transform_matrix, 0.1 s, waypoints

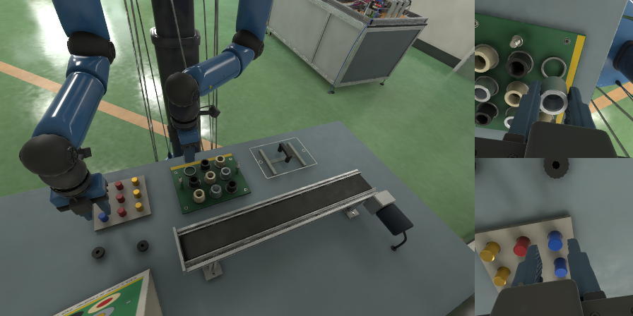R 435 -266 65, 0 0 -100, 13 -99 0, 32. L 314 -20 104, 0 0 -100, -99 -13 0, 30. Base. Camera 754 -46 614, -59 26 -76, 26 96 12
right matrix: 0.991 0.132 -0.004 0.435 0.132 -0.991 -0.001 -0.266 -0.004 0.001 -1.000 0.065; gripper: 0.032
left matrix: 0.130 -0.991 -0.002 0.314 -0.991 -0.130 0.002 -0.020 -0.002 0.002 -1.000 0.104; gripper: 0.030
base: 0.000 0.000 0.000

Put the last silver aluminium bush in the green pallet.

right matrix: 0.991 0.132 -0.004 0.435 0.132 -0.991 -0.002 -0.266 -0.004 0.001 -1.000 0.065
left matrix: 0.130 -0.992 0.000 0.314 -0.992 -0.130 -0.002 -0.020 0.002 0.000 -1.000 0.084; gripper: 0.000
